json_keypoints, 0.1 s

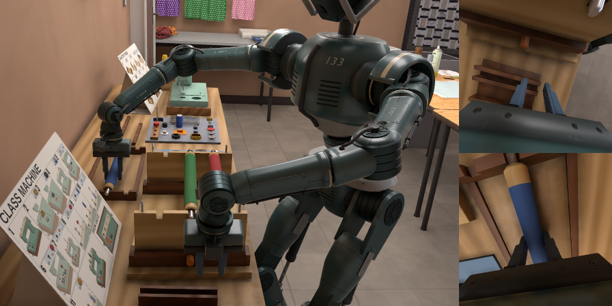R 517 -443 23, -1 -1 -100, 87 -49 0, 31. L 559 200 83, -13 -23 -97, -87 49 0, 32. Base. Camera 1001 857 651, -54 -76 -37, -82 57 5
{"right": {"points": [518.0, -442.4, 142.5, 495.1, -430.6, 22.6, 539.5, -455.6, 22.5]}, "left": {"points": [574.2, 226.9, 198.6, 536.2, 212.5, 82.7, 581.9, 186.9, 82.7]}, "base": [0.0, 0.0, 0.000]}

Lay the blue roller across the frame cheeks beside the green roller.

{"right": {"points": [517.8, -442.3, 151.5, 508.5, -438.1, 31.5, 526.1, -448.0, 31.5]}, "base": [-0.1, -0.1, 0.000]}
